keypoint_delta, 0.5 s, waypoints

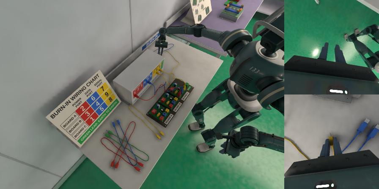R 174 1037 1161, -7 88 -47, -99 0 15, 13. L 411 826 239, -8 100 3, 46 1 89, 22. Base. Camera 1055, 1 82 57, 100 -1 0

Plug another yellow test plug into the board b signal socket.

R529418465496505515522505508 B500500500
